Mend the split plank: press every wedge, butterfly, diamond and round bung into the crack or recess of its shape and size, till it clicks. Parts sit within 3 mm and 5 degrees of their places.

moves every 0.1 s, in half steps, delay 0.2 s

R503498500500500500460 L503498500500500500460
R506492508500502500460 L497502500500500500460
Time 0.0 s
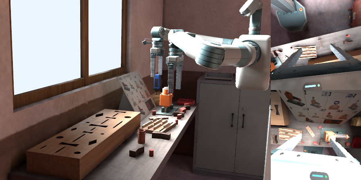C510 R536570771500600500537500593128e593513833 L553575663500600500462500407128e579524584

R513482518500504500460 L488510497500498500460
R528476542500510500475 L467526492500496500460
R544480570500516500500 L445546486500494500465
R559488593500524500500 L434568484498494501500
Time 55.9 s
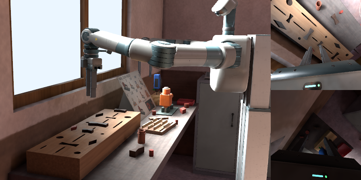C510 R520590897501600499597500524073e601526871 L456574620500600500550500413033e531524582

R503602500 L594486496500548497500
R502600499 L595494497500548497500
R502594499 L593498499500548497500
R502582499 L593500499500546497500
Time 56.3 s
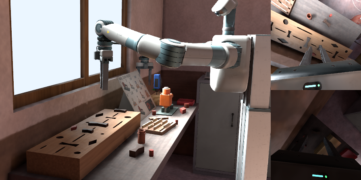C510 R519607900501600500597499523073e599532870 L470567620499600500526500403033e539523573

R502558499 L590500498500544497500
R502536499 L582500497502540499500
R500518497 L563500498502530499500
L543500498502520499500
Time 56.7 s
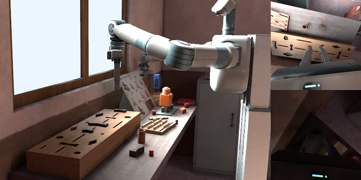C510 R519621900501600500597499523073e597537869 L485567619500600499500499400033e547524566

L523500498
hold
L504498499500502500500
L503498500500502500500
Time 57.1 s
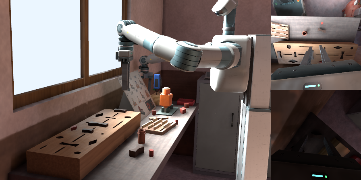C510 R519623900500600500597500523073e597538869 L493567619500600500486500401033e552524562

hold
hold
R503506500500502500500
R503516500500504500500
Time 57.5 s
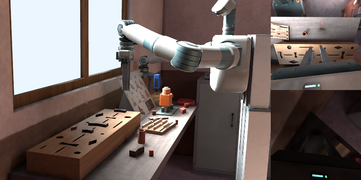C510 R519624900500600500597500523073e597538869 L493567619500600500485500401033e552524562

R503528500
R503534500
R502530499
R502524499
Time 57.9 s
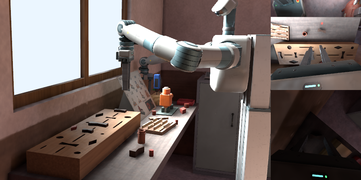C510 R519627901500600500598500522073e596539869 L493567619500600500485500401033e552524562

R502514499
hold
hold
hold
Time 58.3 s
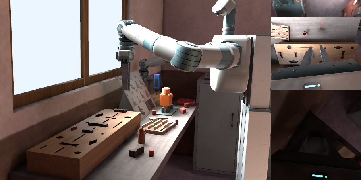C510 R519631901500600500598500521073e595541868 L493567619500600500485500401033e552524562

hold
R502496499500502500460
R502496499500502500460
R502496499500500500460
R502498499501500502490
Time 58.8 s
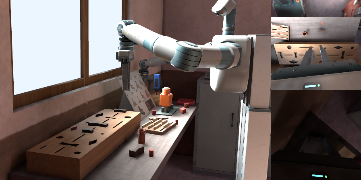C510 R519631901500600500598500521059e595541868 L493567619500600500485500401033e552524562

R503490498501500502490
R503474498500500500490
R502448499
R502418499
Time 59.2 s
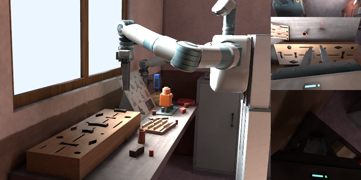C510 R519631901500600500598500521055e596541868 L493567619500600500485500401033e552524562

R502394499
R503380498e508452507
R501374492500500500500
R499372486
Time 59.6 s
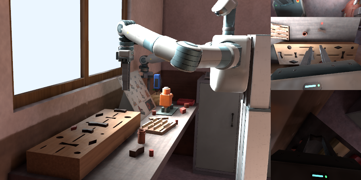C510 R519620901500600500598500521056e597537869 L493567619500600500485500401033e552524562

R494376465500502500500
R489380438500504500500
R486386413500506500500
R484392400500506500500
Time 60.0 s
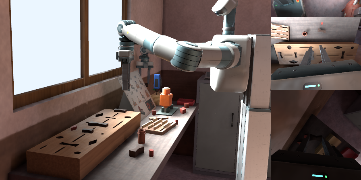C510 R519601899500600500598500521055e600530870 L493567619500600500485500401033e552524562

R482398391499508498500
R480400388497508500500
R480402385497508500500
R480402385500506500500
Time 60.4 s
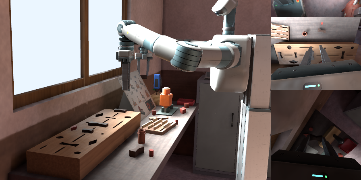C510 R516583885500600501598500517055e600525870 L493567619500600500485500401033e552524562

R480402385500506500500e457462482
R478406382500506500500e451458477 L503498498
R477420378499508498500 Le498498501
R477442368499508498500
